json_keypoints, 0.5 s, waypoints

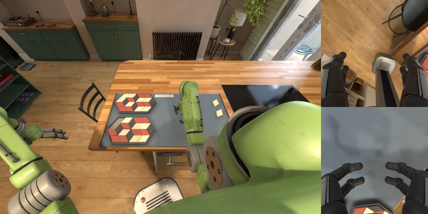R 420 -326 63, 0 1 -100, -100 9 0, 46, tips 18 -31 131, 18 31 130, -18 31 131, -18 -31 131. L 507 381 153, 0 0 -100, 29 -96 0, 126, tips 18 74 147, 18 -74 147, -18 -74 147, -18 74 147. Base. Head -25 53. Camera 101 -31 715, 55 -25 -80, -42 -91 0
{"right": {"points": [419.9, -327.3, 182.6, 453.0, -329.2, 62.6, 387.2, -323.2, 62.6], "thumb": [18.3, -31.4, 131.0], "index": [18.4, 30.7, 130.4], "middle": [-18.4, 30.9, 130.5], "ring": [-18.4, -30.9, 130.8]}, "left": {"points": [507.5, 381.3, 273.4, 528.9, 311.5, 153.4, 486.1, 451.1, 153.3], "thumb": [18.4, 74.0, 146.6], "index": [18.4, -74.1, 146.5], "middle": [-18.4, -74.1, 146.5], "ring": [-18.4, 74.1, 146.5]}, "base": [0.0, 0.0, 0.000], "head": [-0.431, 0.918]}

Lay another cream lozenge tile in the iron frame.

{"right": {"points": [377.7, -515.6, 180.5, 409.5, -506.4, 60.5, 346.1, -525.4, 60.5], "thumb": [18.3, -32.0, 130.9], "index": [18.4, 30.8, 130.3], "middle": [-18.4, 31.0, 130.4], "ring": [-18.4, -31.0, 130.7]}, "left": {"points": [507.7, 381.0, 273.4, 529.0, 311.1, 153.4, 486.2, 450.8, 153.4]}, "base": [0.1, 0.0, 0.000]}
